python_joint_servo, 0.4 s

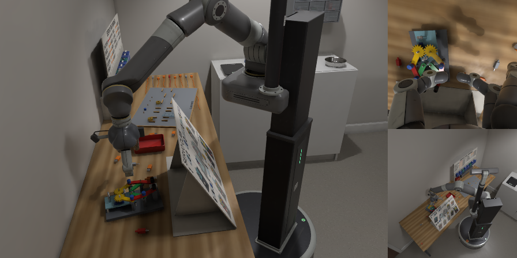R joints -84 52 -15 78 1 60 91, 224 641 957, -2 2 -100, 73 -68 -3, 17, tips 0 -21 158, 30 122 159, 0 19 160, -30 122 159. Torso joints 850. Base. Camera -486 1220 1611, 52 -70 -50, -81 -58 -4
arm.servo_j([-1.475, 0.904, -0.264, 1.362, 0.019, 1.047, 1.592])
arm.gripper.move(0.017)
arm.move_thumb(0.000, -0.021, 0.158)
arm.move_index(0.030, 0.122, 0.159)
arm.move_middle(0.000, 0.019, 0.160)
arm.move_ring(-0.030, 0.122, 0.159)
torso.move(0.850)
base.move(0.000, 0.000, 0.000)

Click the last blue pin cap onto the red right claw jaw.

arm.servo_j([-1.412, 0.799, -0.328, 1.605, 0.120, 0.919, 1.710])
arm.gripper.move(0.018)
arm.move_thumb(0.000, -0.022, 0.158)
arm.move_index(0.030, 0.125, 0.157)
arm.move_ring(-0.030, 0.125, 0.157)
